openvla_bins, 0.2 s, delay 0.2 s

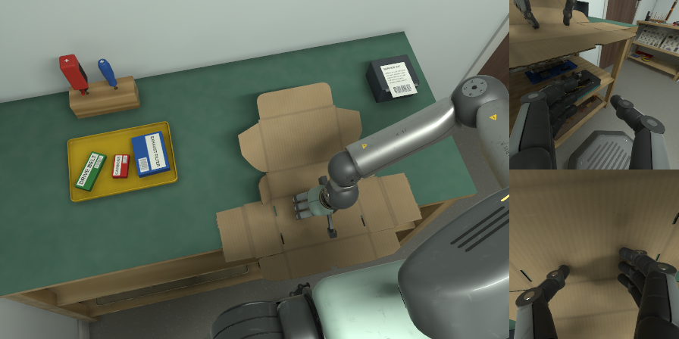R 168 98 1229, -11 20 97, -98 17 -14, 75, tips 0 -47 145, 23 45 147, 0 45 147, -23 45 147. L 159 347 1197, 53 -59 61, 83 50 -24, 50, tips 0 34 145, 23 -33 147, 0 -33 146, -23 -33 147. Base. Camera 2004, 0 -41 -91

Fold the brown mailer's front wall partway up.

128 128 128 128 128 128 152 128 128 128 128 128 128 128 128 128 128 128 128 128 113 117 126 126 129 99 128 128 128 128 128 128 128 128 128 128 128 128 128 128 128
